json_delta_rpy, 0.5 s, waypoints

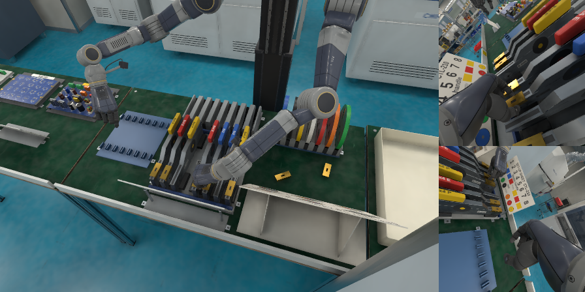R 445 -499 1011, 13 -13 -98, 71 71 0, 16, tips 15 25 124, 15 68 125, 6 43 74, -10 40 66, -21 39 59. L 536 -110 884, -1 0 -100, -1 100 0, 10, tips 16 -30 124, 17 -64 126, 6 -45 62, -10 -43 56, -22 -41 51. Base. Camera 935 117 1716, -55 -23 -80, -30 95 -7

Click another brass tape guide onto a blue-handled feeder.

{"right": {"position": {"x": -0.5, "y": 0.0, "z": 0.1}, "rotation": {"roll": -0.1, "pitch": 0.0, "yaw": 0.0}, "thumb": {"thumb_x": 0.1, "thumb_y": -0.2, "thumb_z": 0.0}, "index": {"index_x": -0.1, "index_y": -1.1, "index_z": -0.1}, "middle": {"middle_x": -0.1, "middle_y": 0.2, "middle_z": 0.3}, "ring": {"ring_x": -0.1, "ring_y": -0.1, "ring_z": -0.8}, "little": {"little_x": -0.1, "little_y": 0.2, "little_z": -0.1}}, "left": {"position": {"x": -3.1, "y": 4.3, "z": 43.9}, "rotation": {"roll": 0.1, "pitch": 0.0, "yaw": -0.1}, "grip": 0.17, "thumb": {"thumb_x": -0.5, "thumb_y": 4.8, "thumb_z": 0.0}, "index": {"index_x": 0.2, "index_y": -4.0, "index_z": 0.0}, "middle": {"middle_x": 0.0, "middle_y": 0.5, "middle_z": 3.0}, "ring": {"ring_x": 0.0, "ring_y": 0.0, "ring_z": 2.0}, "little": {"little_x": 0.2, "little_y": 0.5, "little_z": 2.0}}, "base": {"forward": 0.0, "left": -0.1, "turn_left": 0.0}}
